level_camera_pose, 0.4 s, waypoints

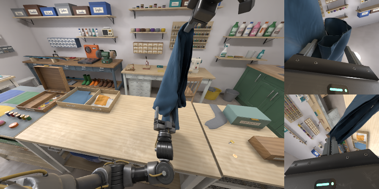R 175 -6 439, -3 59 81, -31 76 -57, 3. L 135 411 414, 13 -32 94, -91 -42 -2, 90. Base. Camera 1571, 0 57 82, 100 0 0
R544498360497559581469576443003 L534603354513468594409458498090 B500500500

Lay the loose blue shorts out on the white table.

R544498359504558581464577447000 L534602353509467594409458494090
